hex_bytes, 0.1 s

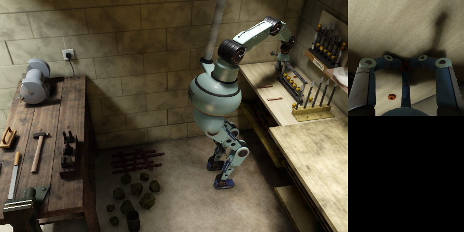R 818 1264 2171, 0 100 1, 89 0 45, 20, tips 0 -18 131, 15 8 132, -16 9 132. Base. Camera 1963, 0 62 79, 100 0 0

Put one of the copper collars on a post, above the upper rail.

7E67EC76F8008007E4F7C800800800800800800800800800800800800
